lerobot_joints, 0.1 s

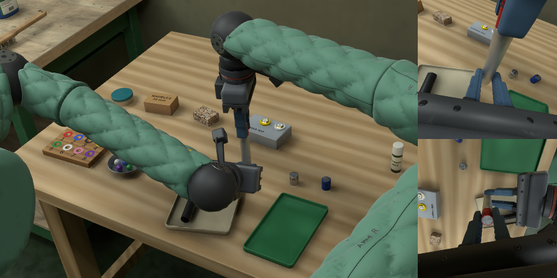R joints 104 17 -96 94 102 -87 -37, 750 110 188, 0 0 -100, -92 -39 0, 19. L joints 93 37 -106 127 26 -97 -71, 742 106 88, 83 24 -50, 28 -96 0, 19. Torso joints 529. Camera -45 -472 900, 61 52 -60, 58 -81 -11
{"right_j1.pos": 103.8, "right_j2.pos": 17.2, "right_j3.pos": -96.0, "right_j4.pos": 94.4, "right_j5.pos": 102.4, "right_j6.pos": -87.3, "right_j7.pos": -36.8, "right_grip.pos": 18, "left_j1.pos": 93.3, "left_j2.pos": 37.2, "left_j3.pos": -106.1, "left_j4.pos": 126.9, "left_j5.pos": 25.9, "left_j6.pos": -97.2, "left_j7.pos": -70.6, "left_grip.pos": 17, "t1.pos": 528.6}

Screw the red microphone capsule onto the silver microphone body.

{"right_j1.pos": 105.2, "right_j2.pos": 17.0, "right_j3.pos": -97.8, "right_j4.pos": 94.3, "right_j5.pos": 103.9, "right_j6.pos": -85.9, "right_j7.pos": -9.7, "right_grip.pos": 14, "left_j1.pos": 93.2, "left_j2.pos": 37.2, "left_j3.pos": -106.1, "left_j4.pos": 126.9, "left_j5.pos": 25.7, "left_j6.pos": -97.3, "left_j7.pos": -70.5, "left_grip.pos": 0, "t1.pos": 528.6}
